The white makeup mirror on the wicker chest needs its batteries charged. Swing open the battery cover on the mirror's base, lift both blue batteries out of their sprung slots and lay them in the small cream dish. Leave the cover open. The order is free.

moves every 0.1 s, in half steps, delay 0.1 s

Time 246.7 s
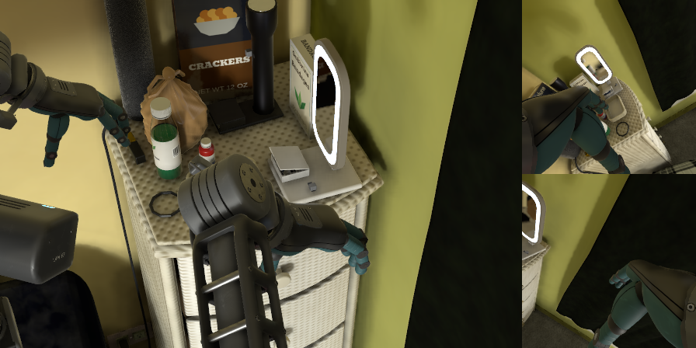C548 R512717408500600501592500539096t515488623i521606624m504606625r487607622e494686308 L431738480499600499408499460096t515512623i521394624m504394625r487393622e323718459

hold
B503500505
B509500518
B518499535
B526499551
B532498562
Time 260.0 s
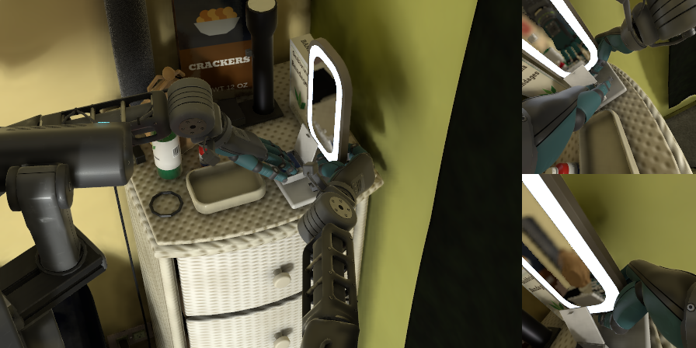C548 R530784519465542584592498539019t516526623i523560625m505561624r489559620e511751381 L487788503484598493412483456028t555396575i527357597m505350605r482355598e384750484

L510514489498502504500
L510514489498502504500m501495495
L509514486497502501500m502493494
L509514486497502501500m504493493
L511512486m504492491
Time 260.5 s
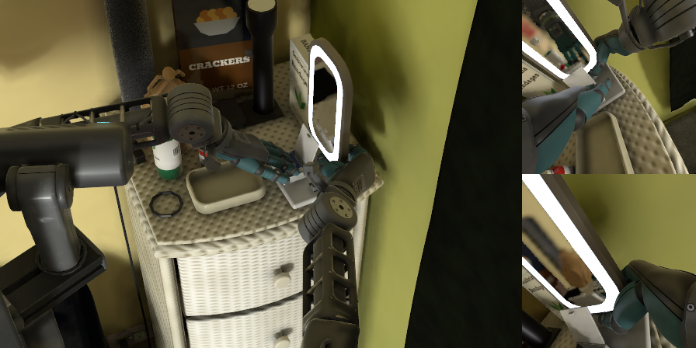C548 R530784519465542584592497539019t515526623i522560625m504561624r488559620e511751381 L488789502488599494412486455027t555396575i527357597m500351606r482355598e383751483

L511510486499504502500m505489486
L511510487m505493491
L511510487498504499500
L510506489m507493491
Lm508493490
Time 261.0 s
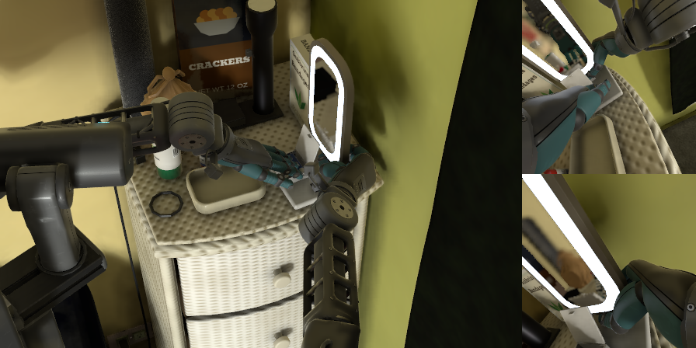C548 R530784519465542584592497539019t515526623i522560625m504561625r488560621e512751381 L490790500490599496412489454028t555396575i527357597m496349604r482355598e383752483

Lm514492489
Lm511492489
Lm516492489
Rt509534486m501488494 L508508493502506496500m513492488
L508508493505506489500m514492488
L504504491504506487500m514493487
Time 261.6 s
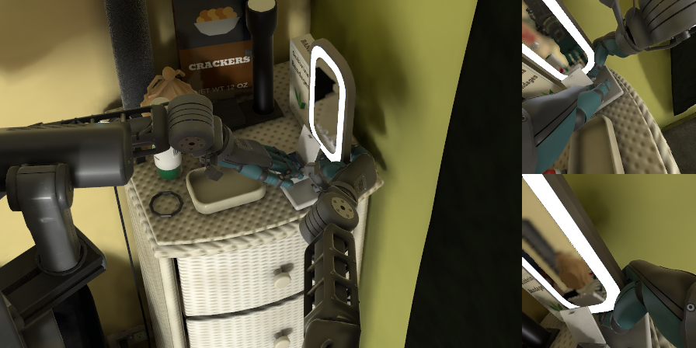C548 R531784519465542584592497539019t515527623i522560625m504561625r488560621e512751380 L490790500492600497412491454028t555396575i527357597m500348604r482355598e383753483

L496500494503506488500m509497493
Lm497502502
L497500496501502498500m492504507
L499500497m492504507
hold
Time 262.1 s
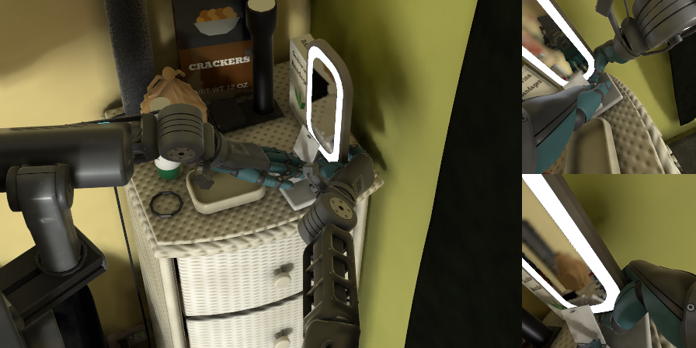C548 R529784519465542584592498540019t515526623i522560625m505561624r489560620e512751381 L491791499500600500410500456031t555396575i527357597m509344597r482355598e378754483

hold
hold
L488494506496500509500
L478484509492500516500
L474478512490500520500
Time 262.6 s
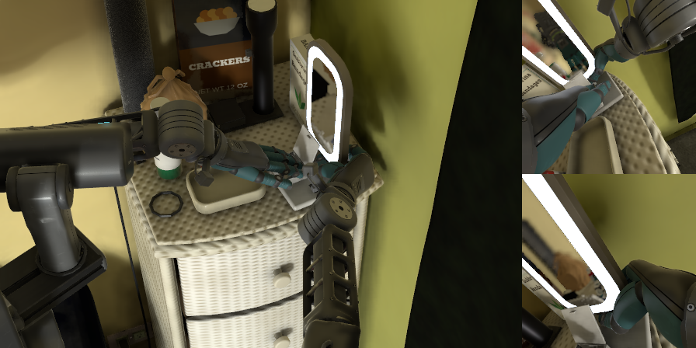C548 R529784519465542584592498540019t515526623i522560625m505561624r489560620e512751381 L489789500496600498410496456029t555396575i527357597m504346601r482355598e379753483

L474484512490500520500
L482496509493500514500
L490508502495500511500
L496518500497500507500
L500520500497500505500
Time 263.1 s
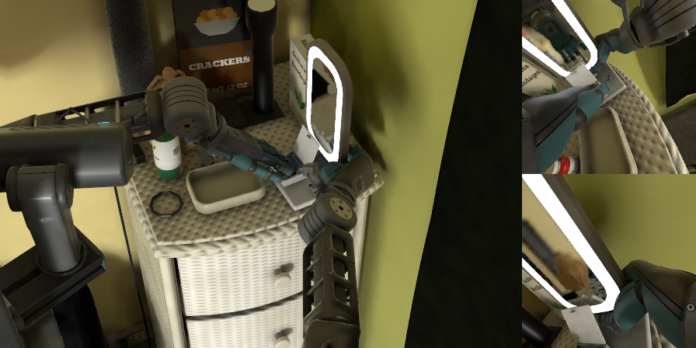C548 R529784519465542584592498540019t515526623i522560625m505561624r489560620e512751380 L484787502483598492412481457029t555396575i527357597m504346601r482355598e382750484

L504516502
L508512502m500501501
Rt510534486 L510512503
L512512503
Lm500498498
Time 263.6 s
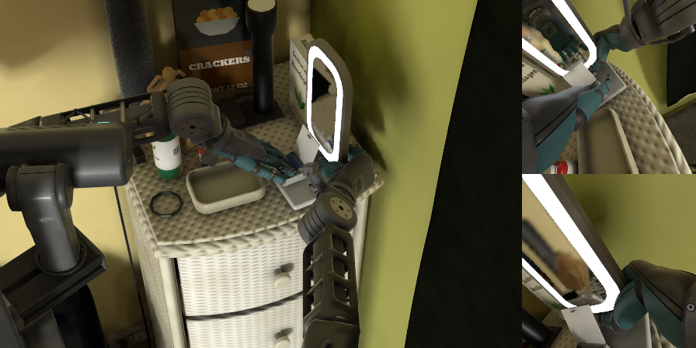C548 R530784519465542584592497540019t515526623i522560625m505561624r489560620e512751381 L486789503483598492412481457027t555396575i526357597m504350605r483355598e384751483

hold
Lr498499499
Li502500499m500495494
Lm500494493
L503510499499500502500m500493493
L507512499502500496500i503499499m500493493
L507512499503500493500m500492492r498499499
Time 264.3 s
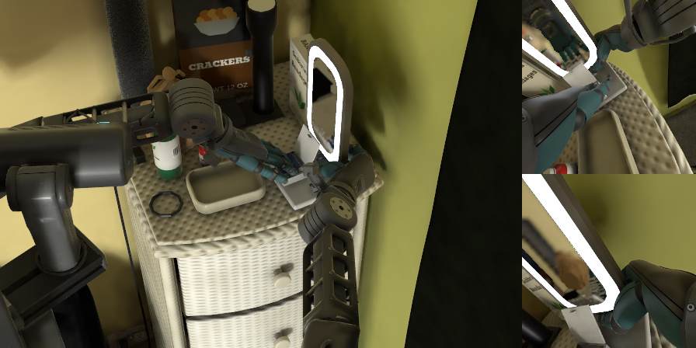C548 R530784519465542584592497540019t516526623i522560625m505561624r489560620e512751381 L487789504484598492412482456026t555396575i526357597m504352606r483355598e384751483

L507510499502502492500m500491490
L506508501i502500500r498499498
Lm500490488r500500499e508494502
Lm500489487r501499499
Lm501488486r501501501
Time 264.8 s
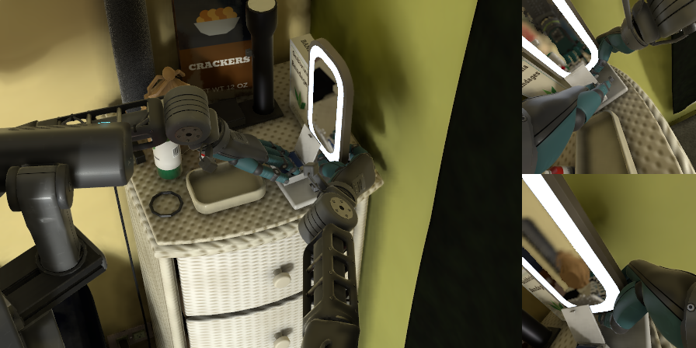C548 R530784519465542584592497539019t516527623i522560625m505561624r489560621e511751381 L488791504490599495411489456026t555396575i528357596m504352608r481354596e382752483

L504504497500500500500i500500501m500487485
L505506498503500493500m500487484
L507506499507502486500m500485481
L506504501505502489500i501500500m500484479
Li501500500m501484478
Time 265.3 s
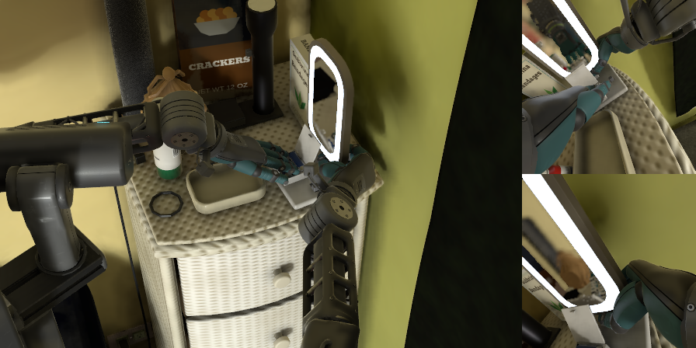C548 R530784519465542584592497539019t516527623i522561625m505561624r489560621e511751381 L488792504495600497411494456027t555396575i527356597m504352608r482355597e379752483

Rt504535485i498478490m500490496r499497499 Li500501500m500483477
Li500501500m500483476
L507496499502502496500m500483474
L507498499504500491500i500501501m500483475
L506500501507500486500m500483475
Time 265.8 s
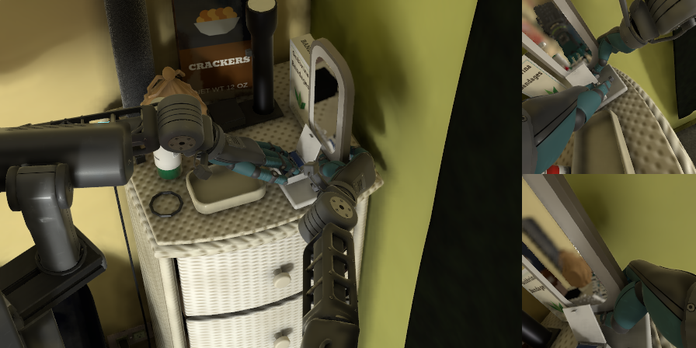C548 R530784519465542584592497539018t513528622i517562625m505562625r487561620e511751381 L488792504496600498410495456027t555396575i527356595m504351607r482355597e378753483

L506496501506502487500m500482472
L506492501504502491500i500502502
Lm500483474
Li500502503m500484475
Li500501502m500483475
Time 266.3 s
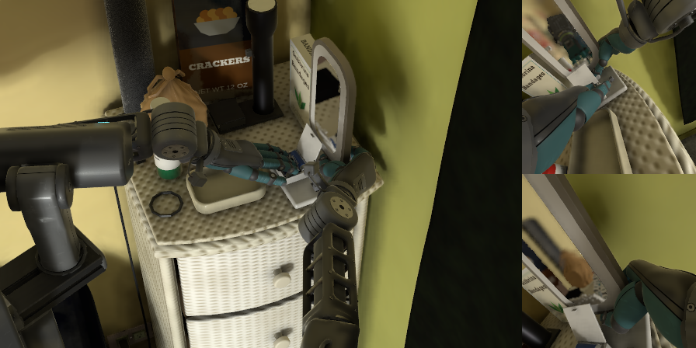C548 R530783519466542584592497539018t513529622i517562625m505562625r487561620e511751381 L488793504501600501410501456028t555396575i527357596m505349605r482355597e375753482

Li500502503m500483473
L506490501503500493500i500501501m500484476
Lm500484476
L503496499502502496500i500499499m499491485
L499502497m500507513
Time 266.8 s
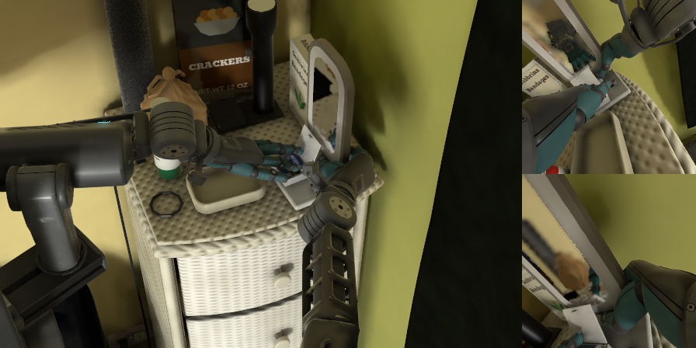C548 R529784519465542584592497539017t513529622i517561625m505562625r487561620e511751381 L489792504504600502411505455034t555396575i527358599m505335583r482355597e375753482

Li500499499m500511519
L497500496m500511517
L492498489498496504500m500506509
L487494485497494507500
L485490481496492509500
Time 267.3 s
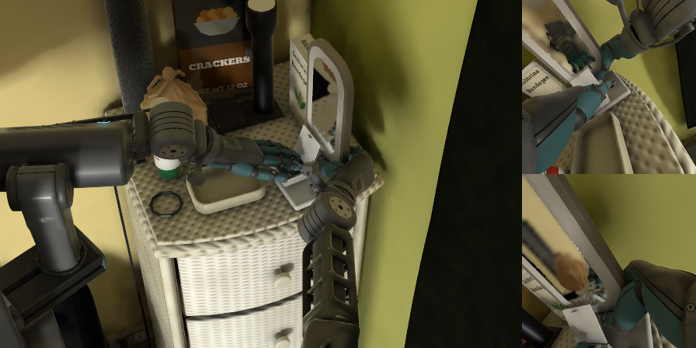C548 R529784519465542584592497540017t513529622i517561625m505562625r487561620e511751381 L488792504504600502411504455030t555396575i527357597m504345601r482355597e375753482

L485492481497492507500
L491496487497496505500
hold
hold
L496502498
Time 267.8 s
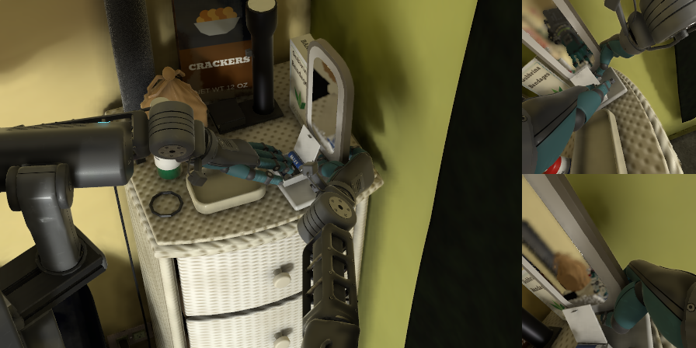C548 R529784519465542584592497540017t513529622i517561625m505562625r487561620e511751381 L486790501498600500413498451029t555396575i527357597m504346602r482355597e375752483

hold
L497510501496502503500
L499520502494504508500
L503520504
L509512504
L511508505
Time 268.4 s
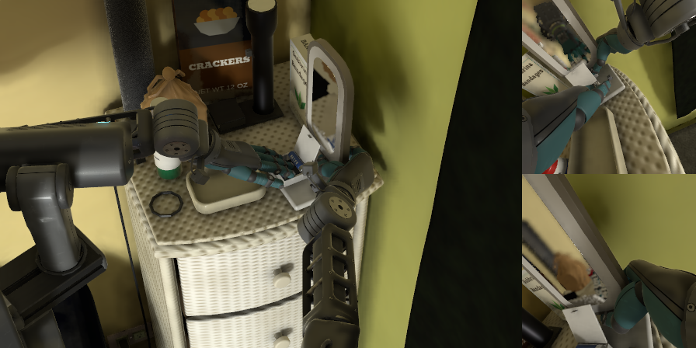C548 R529784519465542584592497540017t513529622i517561625m505562625r487561620e511751381 L486792501495600497412494453030t555396575i527356597m504346602r482355597e377753483

L512508503500500500500m500503503
L508506502i501500500m500502502
Lm500497496
Lm500495494
hold
L501504498500502500500i502500499m500496495
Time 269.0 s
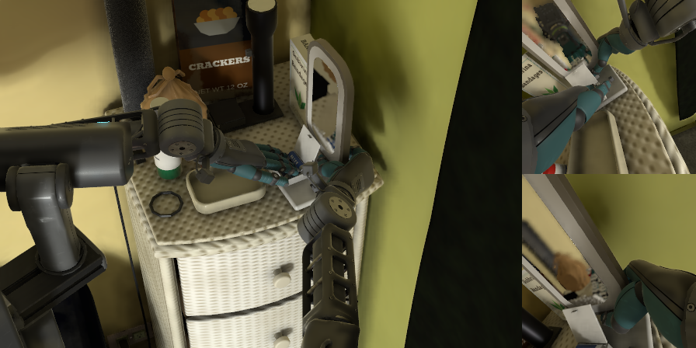C548 R529784519465542584592497540017t513529622i517561625m505562625r487561620e511751381 L488793503496600498412496453027t555396575i525357597m505350606r483355597e378753483

L503504499504500495500m500495494r500500501
L504502500507500490500i503500500m500494493
Li503501501m499493492r499500500
Lm499493491r499499499
Li502500500m499491489
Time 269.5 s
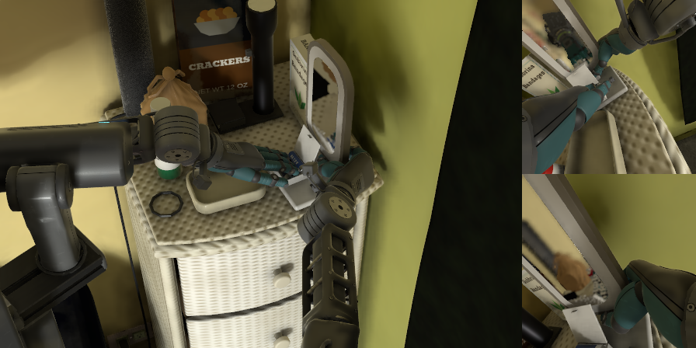C548 R529784519465542584592497540017t513529622i517561625m505562625r487561620e511751381 L488794503500600501412501452027t555396575i527357597m505352607r483355598e377754482

Li502500500m499489487r500500499
L503496499502502496500m499488487r500499499
L503494499503502493500m499488486r500501500
Rt508532486r501497499 L503492499504500491500m499488485r500501501
Lm499488483
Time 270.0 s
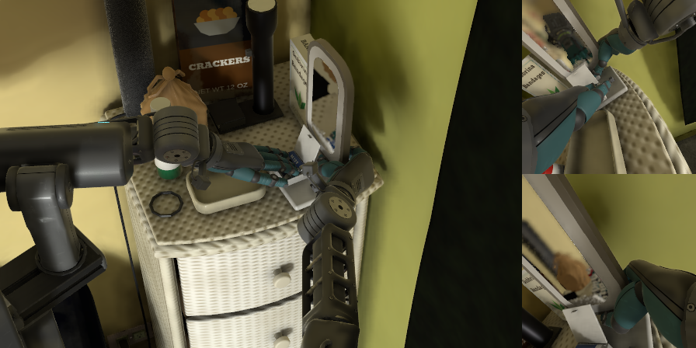C548 R529784519465542584592497540017t513529622i517561625m505562625r487561620e511751381 L488794503501600501412502453027t555396575i527356596m505351607r482354596e376754482

Li500500501
L499500497501502498500i498500500m500500499
L499502497m501504504
Lm501504505
hold
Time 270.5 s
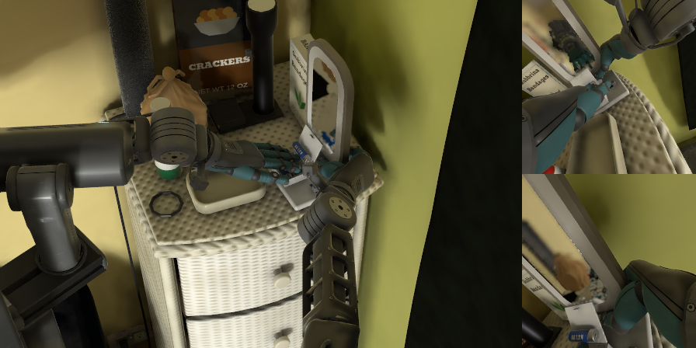C548 R529784519465542584592498540017t513529622i517561625m505562625r488561620e511751381 L489792503505600503412505453029t555396575i527357597m504346601r482355598e375754482

L500502496m500501500
L502502492m500501500
L502502487m500497496
L502504487m500495494
L496506489499500502500
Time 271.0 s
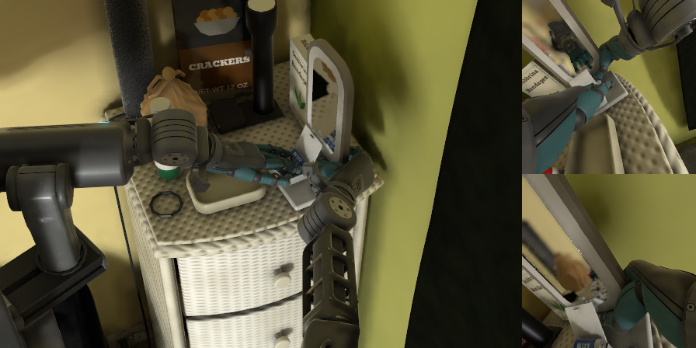C548 R529784519465542584592498540017t513529622i517561625m505562625r488561620e511751381 L490792502505600503412506453026t555396575i527357597m505352609r482355598e375754482

L492506489m500495494
L486506491498500504500
Rt508532486r500498500 L486504491497500505500
L484496492m500501500
L486488491498500504500m500497496
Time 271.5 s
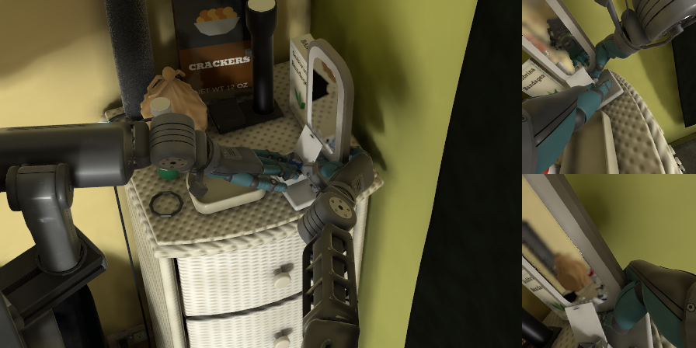C548 R529784519465542584592498540017t513529622i517561625m505562625r488562620e511751381 L488793500502600502412503453028t555396575i527357597m505349605r482355598e375754482

L491474496500500500500m500497496
L503458499503500495500
L518442509505500489500e506482505
L529440514506500487500
L522460510m500497496
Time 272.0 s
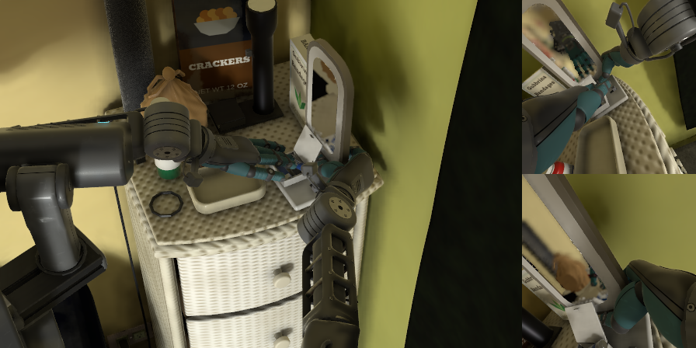C548 R529784519465542584592498540017t513529622i517561625m505562625r488562620e511751381 L488784500505600503412506453028t555396575i527357597m505349606r482355598e374752483

hold
hold
hold
Lt503502501i499501502m500500499
Lt519519511i496509510m499520514r500509508
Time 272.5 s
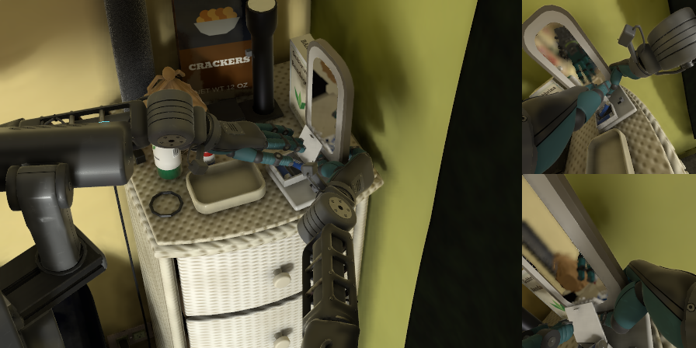C548 R529784519465542584592498540017t513529622i517561625m505562625r488562620e511751381 L491779501509599505412510453028t555396575i527357597m505349606r482355598e376750483

Lt521547530i492518517m499570517r502544523
Lt500575544i490532523m501599484r506589506
Lt457590540i493525516m502579455r507591463
Lt445571522i496520510m503536456r505557451
Lt455543504
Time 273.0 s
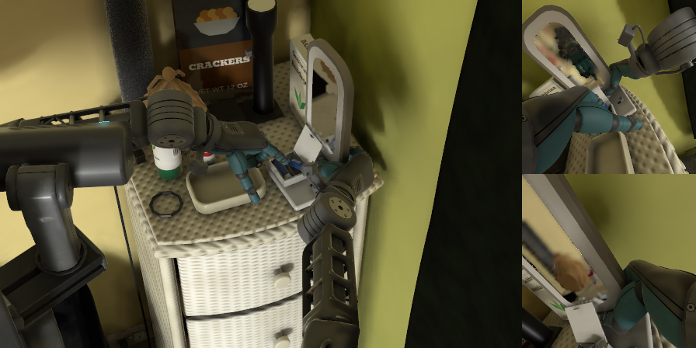C548 R529784519465542584592498540017t513529622i517561625m505562625r488562620e511751381 L491779501509599505412510453047t550483625i516388621m505453589r489455590e376750483

Lt479519497m500502493
Lt490508497m500500495r500500494
L502502501501500498500t495487500i500511501r500500495
L509502504t497485501i500511502m500500498
L512502508501500498500t499485501i500514501
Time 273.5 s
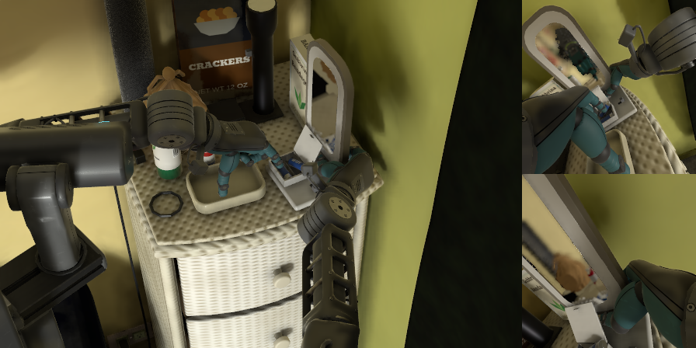C548 R529784519465542584592498540017t513529622i517561625m505562625r488562620e511751381 L492779502510599505412511454060t515504624i515402625m506456575r490460567e376750483

L514502509502500496500t500488500i500512500
L514502509t500487500i500511500
L514502507502500496500t500487500i500511500
L514502509t500489500i500512500
L512504508501502498500t500491500i500511500
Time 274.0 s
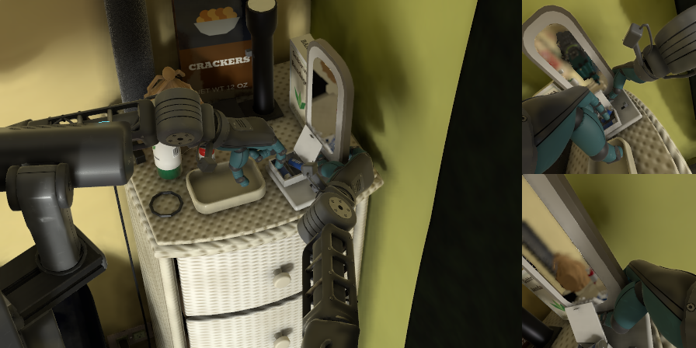C548 R529784519465542584592498540017t513529622i517561625m505562625r488562620e511751381 L496779504512599507412514454030t515484625i515420626m506456574r490460566e379751483

L514502509501502498500t500492500i500513500
L514502509502500496500t500491500i500511500
L514502509502500496500t501496499i501507499r500500499
L512504508502500496500t502481495i503519494m500500498r500500497
L512502508t500495499i500507499m501500500r500500499
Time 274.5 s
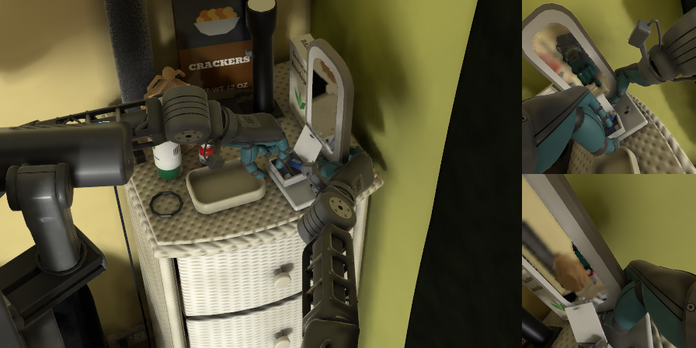C548 R529784519465542584592498540017t513529622i517561625m505562625r488562620e511751381 L500779507515599508412517455010t515472624i516436625m506457574r490460566e382752483

L514502509501500498500t501485495i502516495m500500498r500499498
L514502509502502496500t499507502i498491503m500500501r500500502
L514502507
L512502508501500498500
L514502507502500496500m500500501
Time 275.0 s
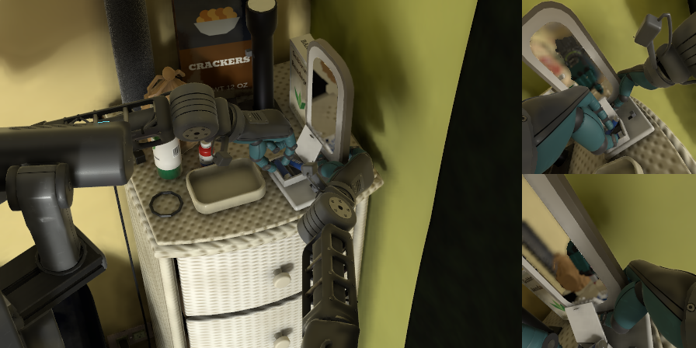C548 R529784519465542584592498540017t513529622i517561625m505562625r488562620e511751381 L504779510517598509412519456005t515468624i515439625m506456574r490460566e385753483

L510504507
Rt509533486m500489495
hold
hold
L511508505501500498500
L525516512502500496500
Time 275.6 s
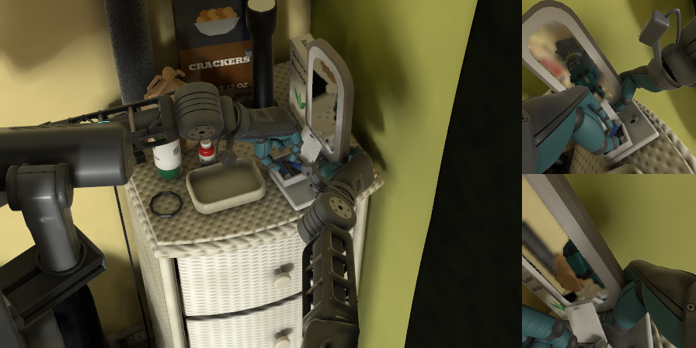C548 R529784519465542584592497540017t513529622i517561625m504562624r488562620e511751381 L506779511519598510413521456008t515470624i515437625m506456575r490460566e387753483

L526520510503500495500
L517522506
L506522501500500500500
L498518499498500504500
L489512495497500507500
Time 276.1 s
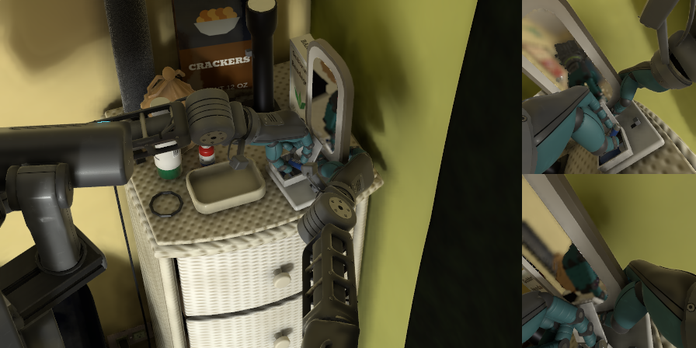C548 R529784519465542584592497540017t513529622i517561625m504562624r488562620e511751381 L511784514521597511413524456008t515470624i515437625m506456575r490460566e391756482

L485508490495500511500
L483508489494500513500
L482508491495500511500e500488504
L486510491i501502499
L492510494i501503499
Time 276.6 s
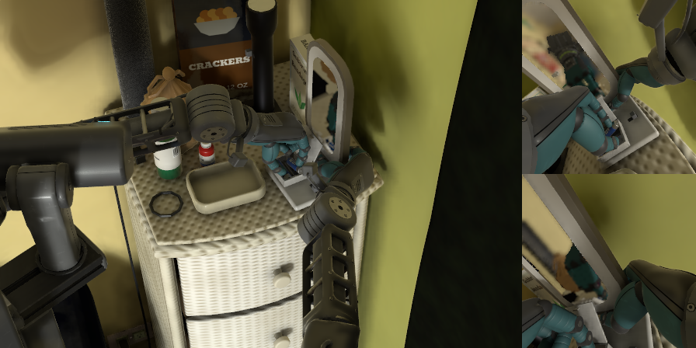C548 R529784519465541584592497540017t513529622i517561625m504562624r488562620e512751381 L508784512514599508412516455009t515470624i515435626m506456575r490460566e391754482

L496508494498500504500
L498508495i500504499
Li500504500
hold
L501504498
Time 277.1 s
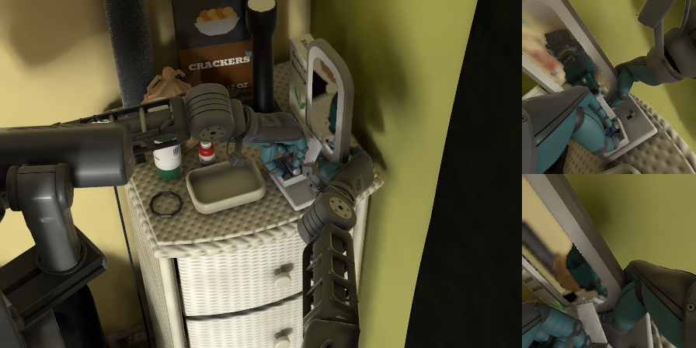C548 R529784519465541584592497540017t513529622i517561625m504562624r488562620e512751381 L507784512513599507412515455009t515470624i515436625m506456575r490460566e391753483

L504500502
L509500504
L511504505496500503500
L509508504496500505500
L507510503497500505500i500499500
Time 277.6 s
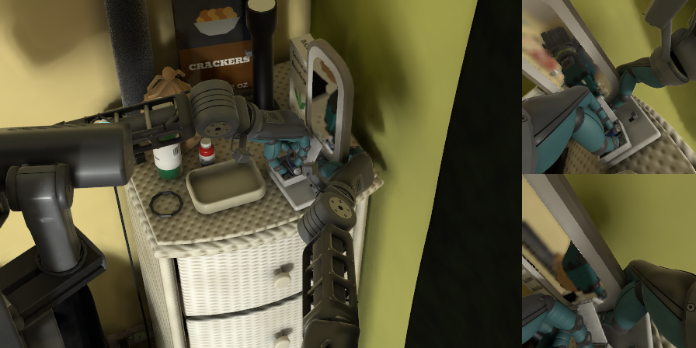C548 R529784519465541584592497540017t513529622i517561625m504562624r488562620e511751381 L509784513512599506412513455007t515470624i515439625m506456574r490460566e394753482

L503512504498500504500i500498500
L500514500498500504500
hold
L499510497
L499508497499500502500
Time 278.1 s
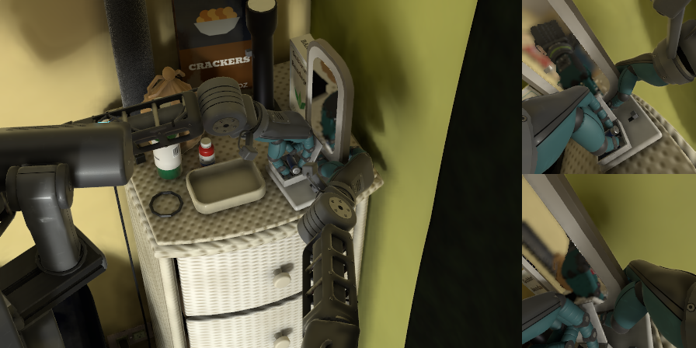C548 R529784519465542584592497540017t513529622i517561625m504562624r488562620e511751381 L510786514509600504411509455007t515470624i516438625m506456575r490460566e397753482

hold
Lt500499501i499498501
Lt500496501i500503501
Lt500495500i500504500
Lt500493500i501507500
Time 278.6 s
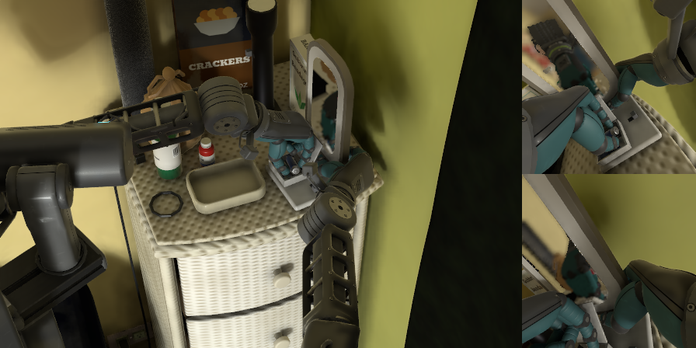C548 R529784519465541584592497540017t513529622i517561625m504562624r488562620e512751381 L510786514508600504411509455007t515470625i515438626m506456575r490460566e397753482

Lt501492499i501507499
Lt501492499i501506500
Lt501491497i501505498m500500499r500500499
Lt502485495i502511495m500500497r500500497
Lt502479492i503517492
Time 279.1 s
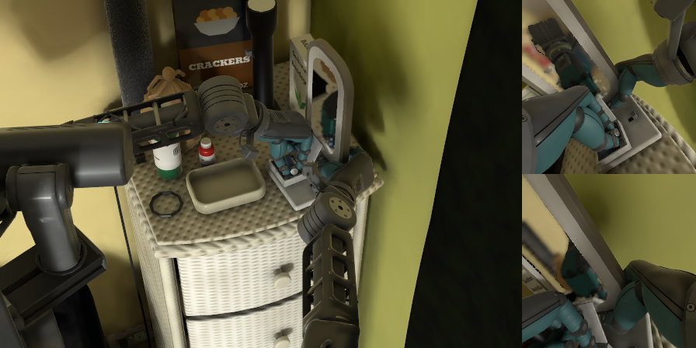C548 R529784519465541584592497540017t513529622i517561625m504562624r488562620e512751381 L510786514508600504411509455003t515469626i516444627m506456574r490460566e397753482

Lt502478493m500500497r500500497
Lm500500497r500500497
Lt503480493m500500497
Lm500500497r500500497
Lm500500497r500499497
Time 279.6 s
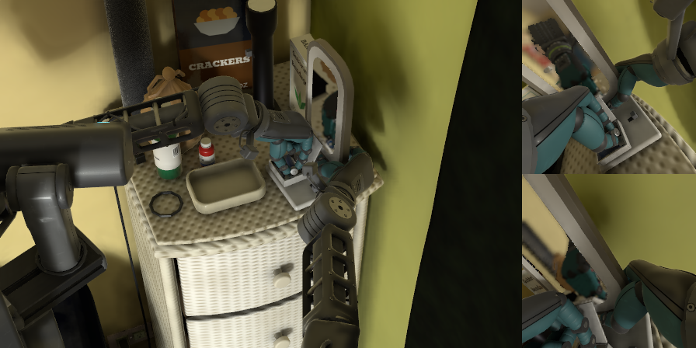C548 R529784519465541584592497540017t513529622i517561625m504562624r488562620e511751381 L510786514508600504411509455001t514467625i516445625m506456569r490460561e397753482

hold
Lm500500497r500499497
L498508499
L498500499m500500497r500499498
L496490498
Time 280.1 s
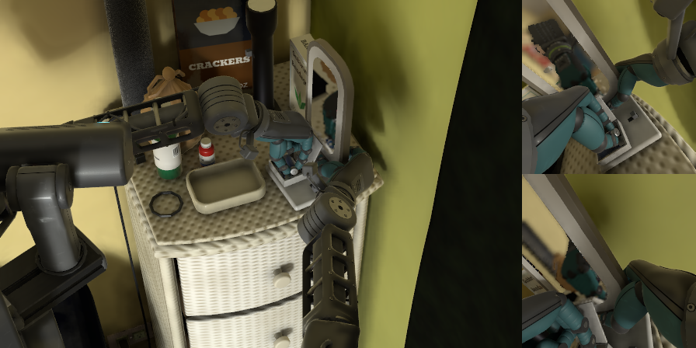C548 R529784519465541584592497540017t513529622i517561625m504562624r488562620e512751381 L510786514508600504411509455001t515467625i516445625m507456565r490459557e397753482

L495480497t502483495i502513495m500499498r500498499
L491470496t501488497i501508497
L484460492t501490498i501507498
L479456488
L485470490t501491497i501509497r500500501
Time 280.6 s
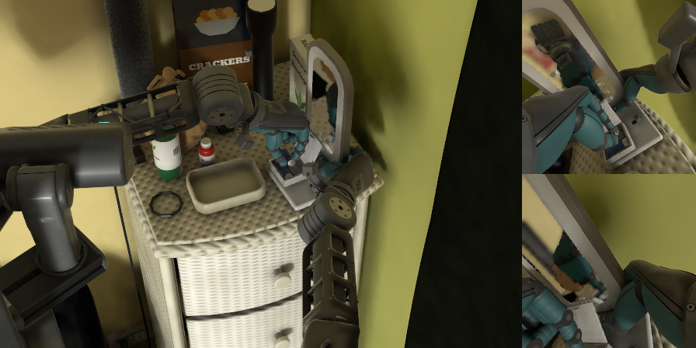C548 R529784519465541584592497540017t513529622i517561625m504562624r488562620e511751381 L508778513508600504411509455002t515466625i516443626m507455563r490457556e396751483

hold
hold
Rt509533485m500489496r499498500
hold
hold
L460506487499500502500
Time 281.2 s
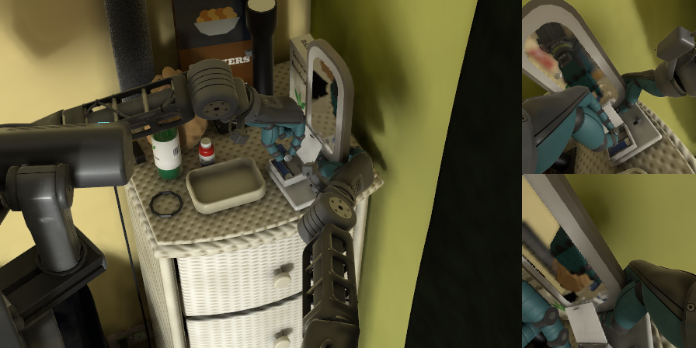C548 R529784519465541584592497540017t513529622i517561625m504562624r487562620e511751381 L507775512508600504411509455002t515466624i516443626m507455563r490457557e395750483

L422510478498500504500e421496506
L401514475497500505500i502510497
L407514473497500505500t501489497i502512496
L414520472497500505500t501487496i502514495r500500499
L425522475t501485496i502515494
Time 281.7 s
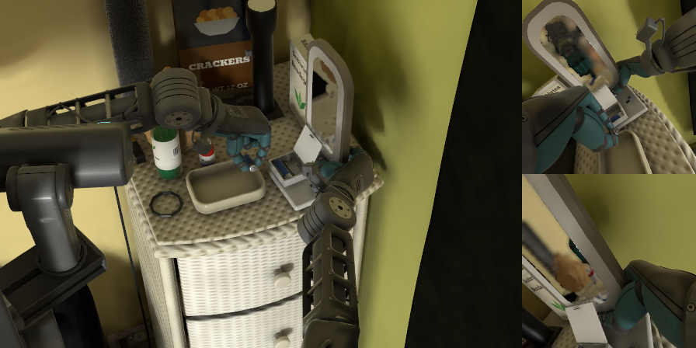C548 R529784519465541584592497540017t513529622i517561625m504562624r487562620e512751381 L490777507505600503411506455002t515466624i516443626m507455563r490457557e377749484

L447532481496500503500t501487496i502514495
L467538486t501492498i502509497
L482538491
L491532496r500500501
L496524498
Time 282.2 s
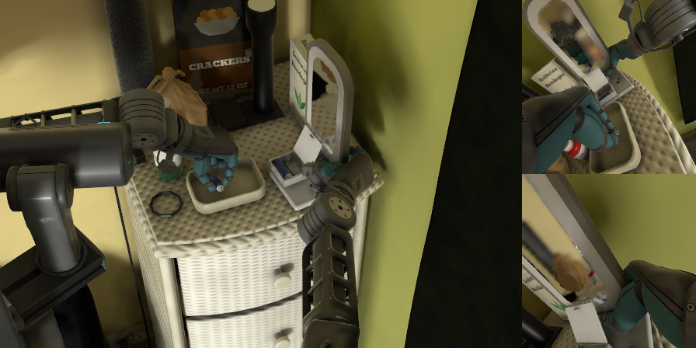C548 R529784519465541584592497540017t513529622i517561625m504562624r487562620e511751381 L477785503503600502411504455002t515466625i516443626m507455563r490457556e364749481

L498520499
L498520499
L499520497
hold
L497506496
